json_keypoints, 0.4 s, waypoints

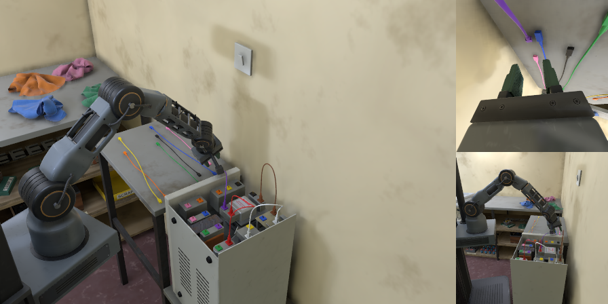R 644 -93 64, 50 20 -84, -84 37 -41, 38. Camera -425 -899 968, 69 47 -55, 57 -82 1
{"arm": {"points": [584.4, -117.3, 164.8, 668.5, -103.8, 75.5, 620.1, -82.4, 51.9]}}

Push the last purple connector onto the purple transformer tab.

{"arm": {"points": [590.9, -124.3, 154.3, 662.3, -105.1, 58.3, 633.8, -91.4, 45.8]}}
